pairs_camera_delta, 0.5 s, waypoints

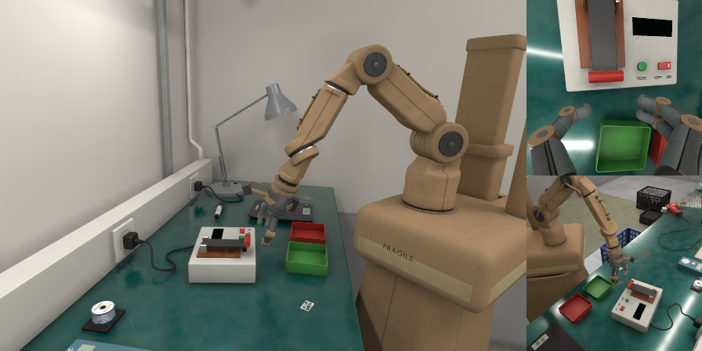R -1 139 766, -36 84 41, -2 -45 89, 52, tips 0 -33 110, 10 33 111, -10 33 111. Camera 422, 3 -97 -25

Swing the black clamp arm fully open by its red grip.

position x=-2 y=+2 z=+1 rotation rx=+0.1 ry=-0.2 rz=+0.0 thumb thumb_x=+0 thumb_y=-1 thumb_z=+1 index index_x=+0 index_y=+0 index_z=+0 middle middle_x=+0 middle_y=+0 middle_z=+0
